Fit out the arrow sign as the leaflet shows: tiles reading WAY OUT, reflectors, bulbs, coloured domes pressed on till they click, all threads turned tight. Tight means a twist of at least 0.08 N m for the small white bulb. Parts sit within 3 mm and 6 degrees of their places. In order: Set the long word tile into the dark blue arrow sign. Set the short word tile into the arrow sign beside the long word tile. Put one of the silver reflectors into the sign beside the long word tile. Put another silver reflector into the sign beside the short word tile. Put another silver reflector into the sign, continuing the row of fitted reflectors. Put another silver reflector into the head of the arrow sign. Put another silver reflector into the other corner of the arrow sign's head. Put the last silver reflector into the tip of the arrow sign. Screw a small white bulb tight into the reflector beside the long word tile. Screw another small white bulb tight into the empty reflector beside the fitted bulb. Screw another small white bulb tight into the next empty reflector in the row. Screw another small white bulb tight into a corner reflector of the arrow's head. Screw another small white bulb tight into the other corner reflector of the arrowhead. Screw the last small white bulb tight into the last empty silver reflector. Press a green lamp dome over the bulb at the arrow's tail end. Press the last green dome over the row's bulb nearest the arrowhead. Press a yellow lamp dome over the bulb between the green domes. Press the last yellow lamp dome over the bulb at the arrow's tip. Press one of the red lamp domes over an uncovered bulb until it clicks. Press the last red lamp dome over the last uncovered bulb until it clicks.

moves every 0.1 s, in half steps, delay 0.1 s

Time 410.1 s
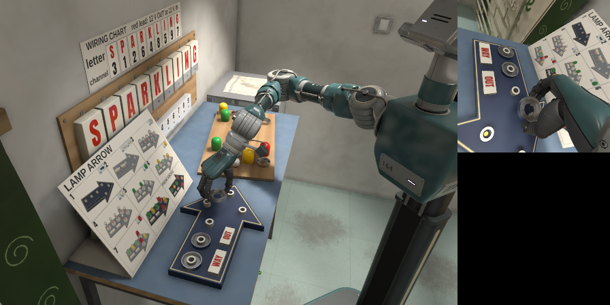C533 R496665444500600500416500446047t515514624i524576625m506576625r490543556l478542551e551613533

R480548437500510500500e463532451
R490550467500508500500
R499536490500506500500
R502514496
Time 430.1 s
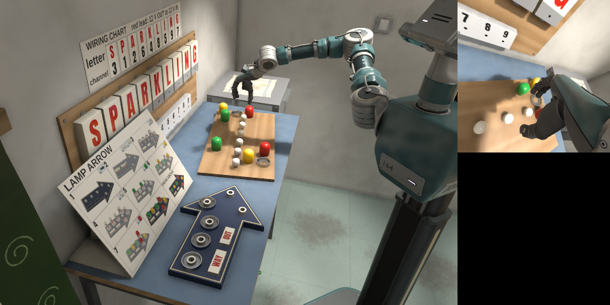C533 R520648586501600499435501576065t515507624i524587625m506587626r490540566l478539559e616581550

R487514601502538500500
R486538589502538500500
R489562571502538500500
R493576544502538500500
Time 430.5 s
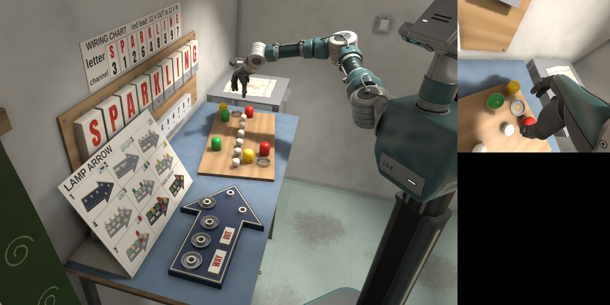C533 R518651608500600499458501591065t515507624i524587625m506587626r490540566l478539559e603585552

R497572518502536500500
R500546502502522498500
R500518496502508498500
R502502494502502500500
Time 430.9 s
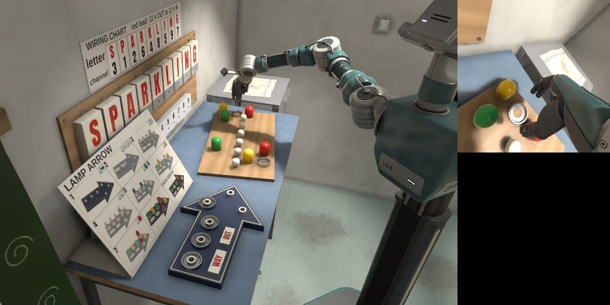C533 R516665615500600499480501598065t515507624i524587625m506587626r490540566l478539559e593590552

hold
hold
R498534496
R496564496e456536497
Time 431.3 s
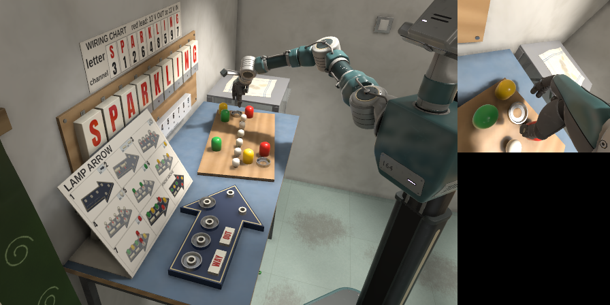C533 R517665615500600500481500598065t515507624i524587625m506587626r490540566l478539559e593590552

R496568494e456538497
R500552494t500503500i500497500m500497500
R503534492t500508500i500492500m500492500
R503522492t500512500i500488500m500488500
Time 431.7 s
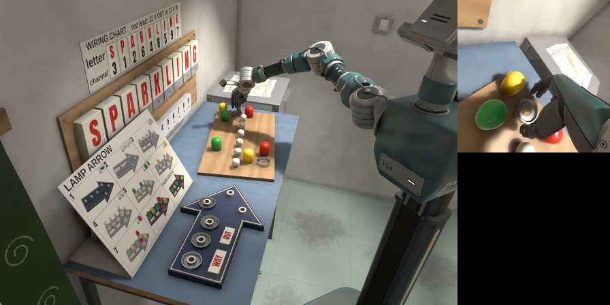C533 R516678615500600500481500598064t515507624i524586625m506586626r490540566l478539559e588594552

Rt500511500i500488500m500488500
Rt500499500i500499500m500499500
Rt501507499i500499499m500497498r500500499
Rt501516498i499495499m500494498r500500497l501501498
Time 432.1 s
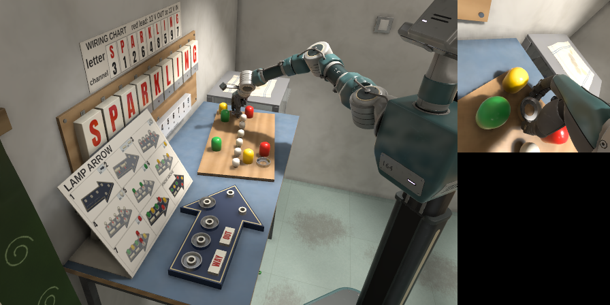C533 R516680615500600500481500598050t515513625i524577626m506578626r490540566l478539559e587594551

Rt502522496i499491498m500491497
Rt501520497i499491499r500500497l501501497
Rt501521496i499489498m499488497r500500497
Ri499489499r500500497l500500498
R502496494r500500497l500500498
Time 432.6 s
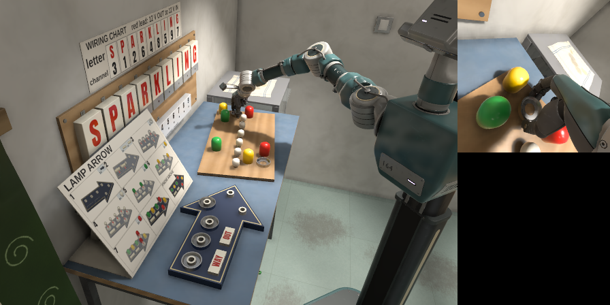C533 R516680615500600500481500598047t515515624i524577625m506578625r490540562l479540556e587594551

R502488494
R502470494498492500500r500501497l500501498
R501452488498482498500
R502436464500468500500m500489498r500501498l500501498
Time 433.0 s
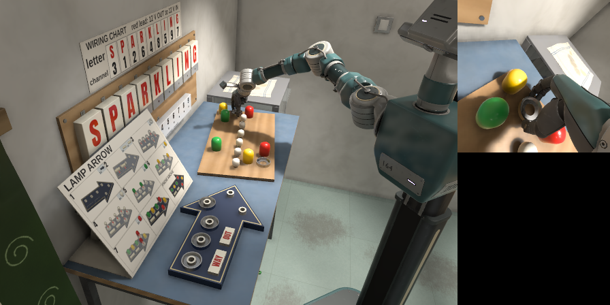C533 R516677615500600500479500598047t515515624i524576626m506577625r490541559l479540554e589593552

R502432434500456500500
R502450406500450500500
R502478386500450500500r500501499l500501499
R500496378500450500500
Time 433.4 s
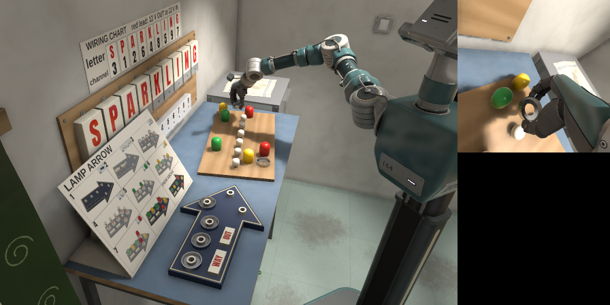C533 R517664603500600500452500588047t515515624i524576626m506577626r490541557l478541552e602587552

R500500378498450500500e534496498
R500500378498448500500e526504500
R500500378498448500500
R500502378498448500500
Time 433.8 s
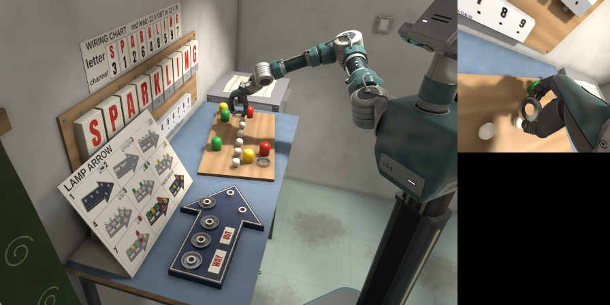C533 R517664579501600500424500565047t515515624i524576626m506577626r490542556l478542551e612583551

R498502376498448500500
R500502376498450500500
R500502378498450500500
R500502378498450500500e488504503
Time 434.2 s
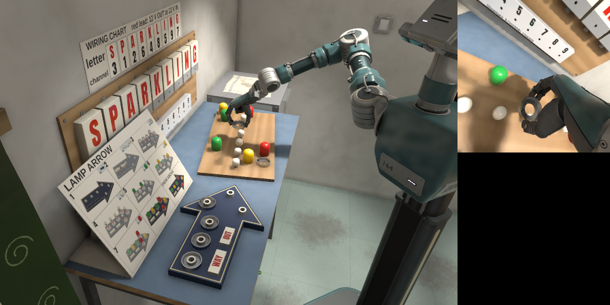C533 R517664554501600500405500532047t515515624i524576626m506577626r490542556l478542551e615581551

R500502378500448500500
R500502376500448502500
R500502376498450500500
R500502376498450500500
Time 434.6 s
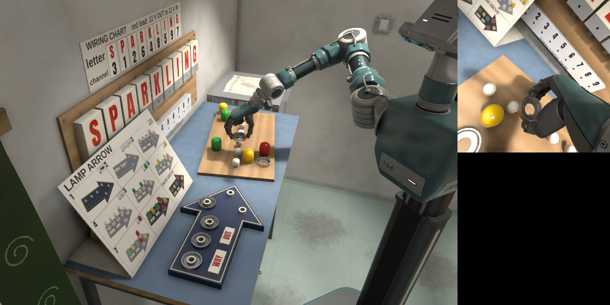C533 R517664529500600501400500495047t515515624i524576626m506577626r490542556l478542551e613581551

R500502378498448500500e454516505
R500502378500448500500
R500502376500450500500
R502500376500450500500
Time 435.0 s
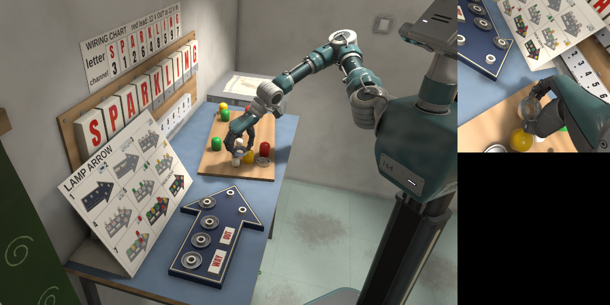C533 R517664505500600500409500459047t515515624i524576626m506577626r490542556l478542551e603584552

R502500376498450500500
R500502378498450500500
R500502378500450500500
R502500376500450500500
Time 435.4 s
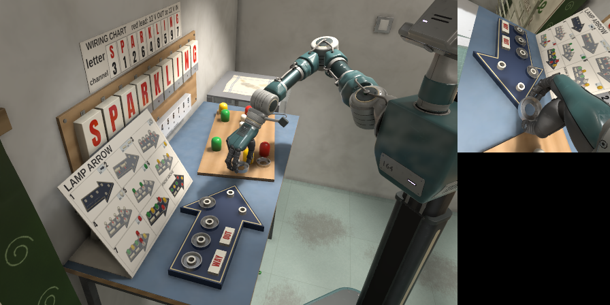C533 R517664480500600500429500429047t515515624i524576626m506577626r490542556l478542551e587590551

R502504378500450500500
R502518386500450500500
R501534398500450500500
R501548428500450500500
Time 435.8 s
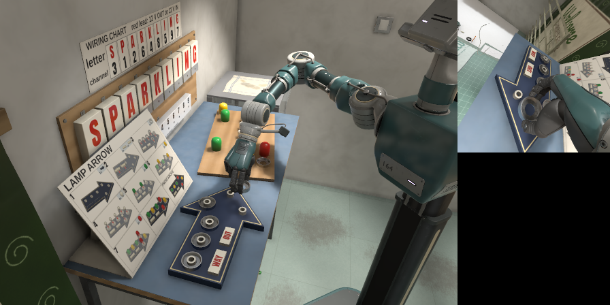C533 R517665455500600500460500408047t515515624i524576626m506577626r490542556l478542551e566602544

R501552462498452500500
R503536486498470502500
hold
hold
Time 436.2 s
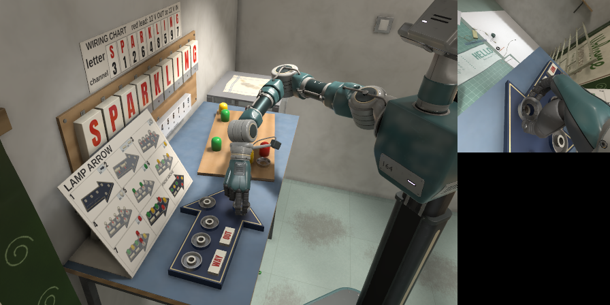C533 R517674446501600499490500400047t515515624i524576626m506577626r490542556l478542551e555610537

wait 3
R502502498
hold
R502502498
hold
hold
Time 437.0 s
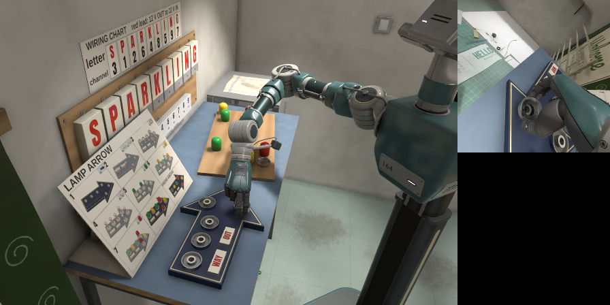C533 R517674446500600499491499400047t515515624i524576626m506577626r490542556l478542551e556610537

R504504496
R506508496502498498500
R506512496
R504514496
R502510498
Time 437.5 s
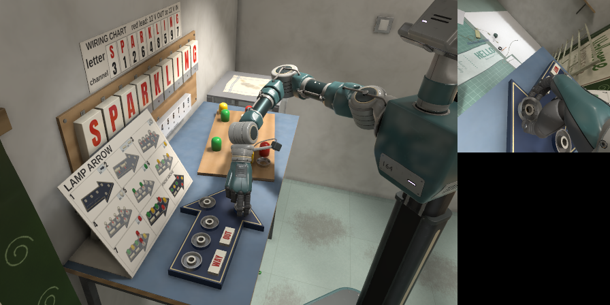C533 R518676446501600500491500400047t515515624i524576626m506577626r490542556l478542551e555610537

hold
R500502496
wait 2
R502508496
R502512496t500516498i499492499m501492498
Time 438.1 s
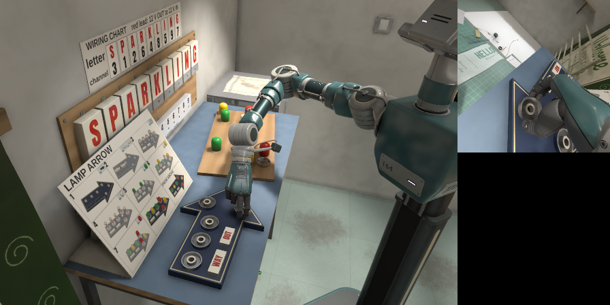C533 R518677446501600500491500400047t515515624i524577626m506577626r490542556l478542551e555611537

R502514496t500505500i500497500m500497500
R500510498t500499500i500501500m500501500
Ri500502500m499501500
Rt500499500i500502500m500502500
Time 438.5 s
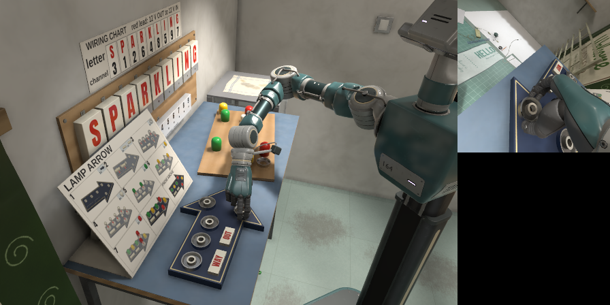C533 R518679446501600500492500400049t514514625i524577626m506578626r490542556l478542551e555611537

R502502496t500498500i500502500m500502500
R502500496t500495500i500506500m500505500r500499501l500499501
R502488496t500495500i500506500m500506500r500497503l500500503
R502470496r500499506l500499504
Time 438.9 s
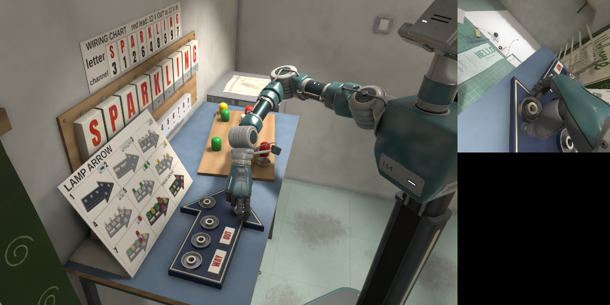C533 R518679446501600500491500400058t514510624i524583626m506583626r490541557l478542552e555611537

R502446496t501499500r500500505l501498506
R500426498r500499503l501498504
R500414498m500500499r500500502l500500502
R502414496500500500500r500500502l500500501
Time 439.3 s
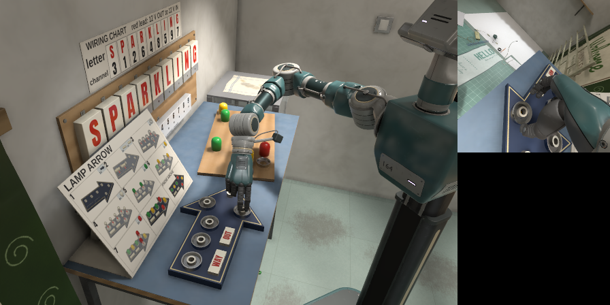C533 R518666446500600500491500400063t515508624i524585626m506586626r490540563l479540558e556609538

R502414496r500500502
R500420498r500500502
R500450498l500499501
hold
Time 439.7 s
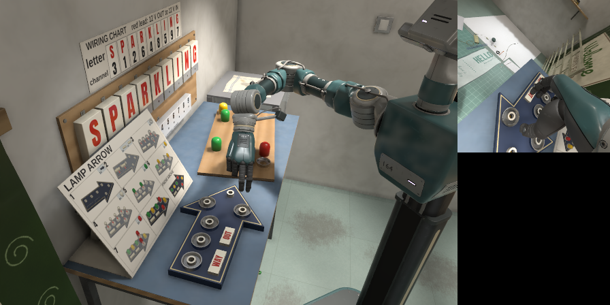C533 R518649446500600500491500400063t515508624i524585626m506586625r490540565l478540559e557606538

R500500496
hold
Rl501500500
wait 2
R500502496
hold
R500502496
hold
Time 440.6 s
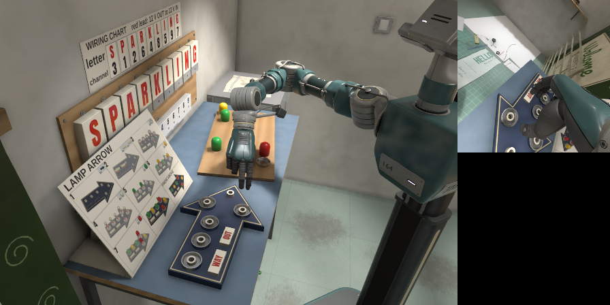C533 R517648446501600500491500400063t515508624i524585626m506586625r491540566l479539559e556606538

hold
R500502498
R500506504500506500500
R495512518498518498500
R492518532498530496500
R491520545498538496500
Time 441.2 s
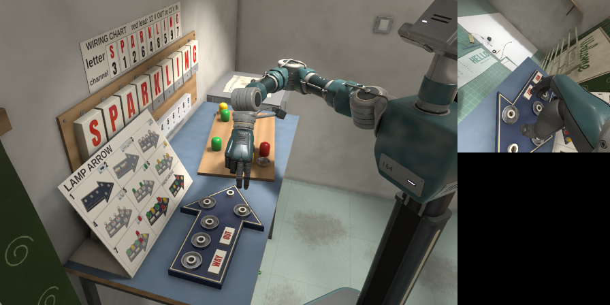C533 R517650449501600499483499402063t515508624i524585626m506586625r491540566l479539559e558605540

R490520555500544496500
R490518561500546498500e570450531
R492514560500544500500e567438524
R494508554502540502500e561432518
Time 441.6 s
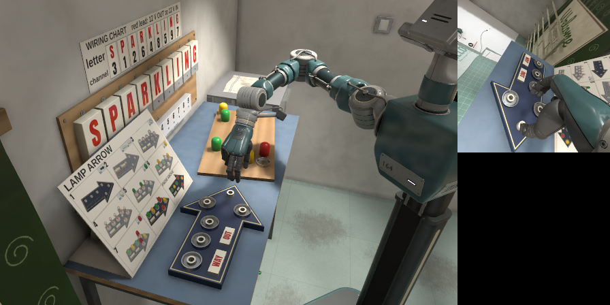C533 R515653461503600498453500412063t515508624i524585626m506586625r491540566l479539559e570598546

R497502544504532502500e546438507
R498500532504524502500e536442502
R499500518502516502500e524456500
R499500508502508502500e514476499
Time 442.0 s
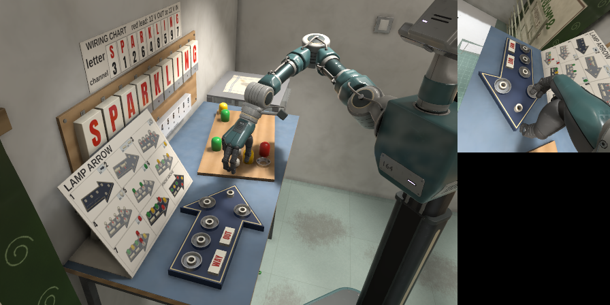C533 R514653471501600500435500424063t515508624i524585626m506586625r491540566l479539559e579586548

Re508490501
hold
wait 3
R501502492
hold
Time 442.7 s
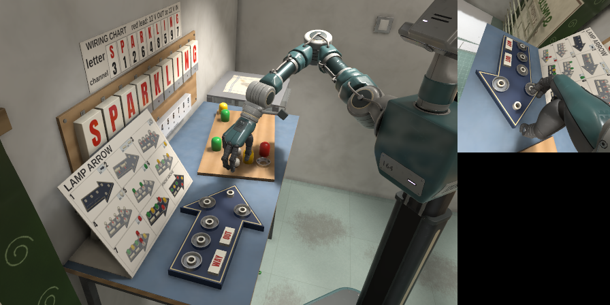C533 R514653472500600500433500425063t515508624i524585626m506586625r491540566l479539559e581583548

hold
hold
R498502496
R494502496 B498502500
R488502497 B496504500
